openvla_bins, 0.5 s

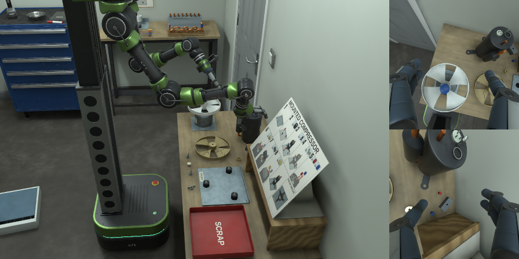R 291 -39 1753, 55 45 71, 79 -55 -27, 102, tips 0 -61 146, 12 59 147, -12 59 147. L 110 -256 1917, 51 62 60, 24 57 -79, 120, tips 0 69 146, 12 -68 147, -12 -68 147. Base. Camera 2017, 1 -81 -59

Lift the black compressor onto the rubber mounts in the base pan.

149 108 140 115 66 92 207 128 128 128 128 128 128 128 128 128 128 128 128 128 128 128 242 128 128 128 128 128 128 128 128 128 128 128 128
